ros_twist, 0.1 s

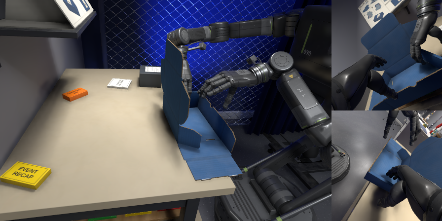R 541 -101 865, -3 -8 -100, -2 100 -8, 81, tips 15 -1 124, 20 95 125, 4 95 125, -12 95 121, -27 96 106. L 486 70 929, 48 -1 -88, -88 -2 -47, 96, tips 15 10 124, 21 -103 125, 4 -103 126, -13 -103 122, -28 -101 104. Base. Camera 780 648 1234, -19 -84 -50, -98 18 8

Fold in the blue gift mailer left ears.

right_twist: {linear: {x: 0.009, y: 0.097, z: 0.039}, angular: {x: 0.14, y: 0.05, z: -0.10}}
right_gripper: {position: 0.081}
right_thumb: {thumb_x: 0.000, thumb_y: 0.000, thumb_z: 0.000}
right_index: {index_x: 0.000, index_y: 0.000, index_z: 0.000}
right_middle: {middle_x: 0.000, middle_y: 0.000, middle_z: 0.000}
right_ring: {ring_x: 0.000, ring_y: 0.000, ring_z: 0.000}
right_little: {little_x: 0.000, little_y: 0.000, little_z: 0.000}
left_twist: {linear: {x: 0.021, y: 0.210, z: -0.029}, angular: {x: 0.03, y: 0.56, z: 0.12}}
left_gripper: {position: 0.096}
left_thumb: {thumb_x: 0.000, thumb_y: 0.000, thumb_z: 0.000}
left_index: {index_x: 0.000, index_y: 0.000, index_z: 0.000}
left_middle: {middle_x: 0.000, middle_y: 0.000, middle_z: 0.000}
left_ring: {ring_x: 0.000, ring_y: 0.000, ring_z: 0.000}
left_little: {little_x: 0.000, little_y: 0.000, little_z: 0.000}
cmd_vel: {linear: {x: 0.000, y: 0.000}, angular: {z: 0.00}}
